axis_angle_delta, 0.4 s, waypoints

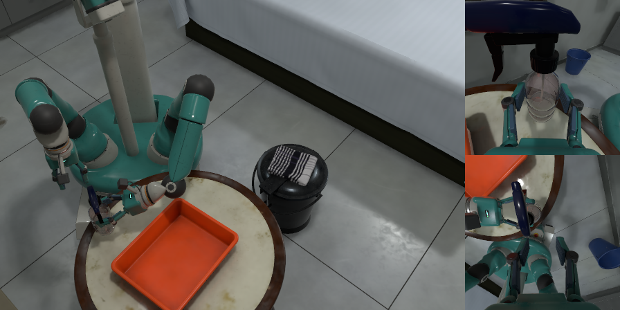R 460 -70 723, 0 0 -100, 29 -96 0, 50. L 476 -25 582, 13 -94 -31, -99 -14 0, 60. Camera 1219 311 1682, -65 4 -76, 7 100 0

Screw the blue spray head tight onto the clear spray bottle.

right position: 0.0 0.0 0.0
left position: -1.5 -4.2 -0.3; rotation: 0.03 0.01 -1.00 2.5; gripper: 5.1
